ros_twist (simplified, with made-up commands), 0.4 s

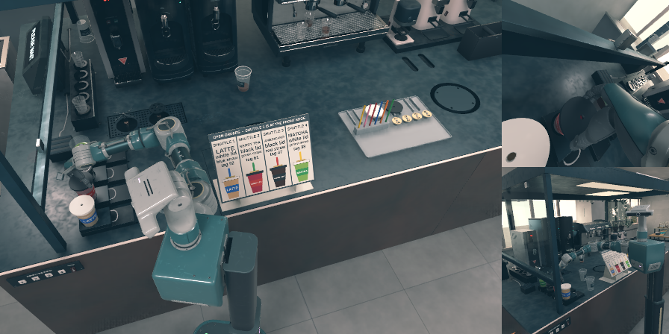R 631 -400 167, 0 0 -100, 88 -47 0, 85, tips 13 -7 124, 24 93 125, 5 93 126, -10 43 56, -22 42 51. Base. Camera -186 501 1438, 9 -64 -77, -99 -13 0

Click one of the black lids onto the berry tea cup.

twist: {linear: {x: 0.000, y: 0.000, z: 0.001}, angular: {x: 0.00, y: 0.00, z: 0.00}}
gripper: {position: 0.070}
thumb: {thumb_x: 0.000, thumb_y: 0.000, thumb_z: 0.000}
index: {index_x: 0.000, index_y: 0.000, index_z: 0.000}
middle: {middle_x: 0.000, middle_y: 0.000, middle_z: 0.000}
ring: {ring_x: 0.000, ring_y: 0.000, ring_z: 0.000}
little: {little_x: 0.000, little_y: 0.000, little_z: 0.000}
cmd_vel: {linear: {x: 0.000, y: 0.000}, angular: {z: 0.000}}
